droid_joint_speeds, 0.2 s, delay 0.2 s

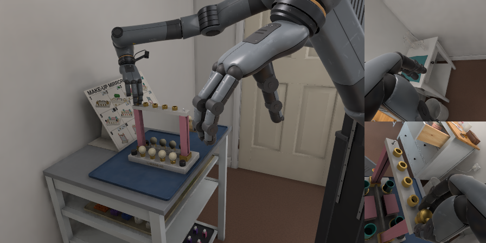R joints 36 58 -24 49 99 -94 -105, 531 -490 1032, 1 0 -100, -3 100 0, 21, tips 17 28 124, 25 65 125, 6 66 124, -13 40 67. L joints 5 1 -12 140 -7 -109 10, 455 204 1197, 0 0 -100, -100 0 0, 96, tips 17 13 122, 29 -106 123, 6 -107 125, -18 -107 121. Torso joints 867. Camera 628 521 1346, -24 -89 -38, -96 28 -4

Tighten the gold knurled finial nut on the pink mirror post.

[-0.65, 0.28, 0.36, 0.81, 0.21, 0.65, 1.05, 0.97, -0.001, 0.014, -0.003, -0.005, -0.010, -0.002, 0.000, -0.009, -0.002, 0.000, 0.000, -0.006, -0.01, 0.00, 0.02, 0.01, 0.02, 0.00, -0.01, 0.00, 0.000, 0.000, 0.000, 0.000, 0.000, 0.000, 0.000, 0.000, 0.000, 0.000, 0.000, 0.000, 0.000]
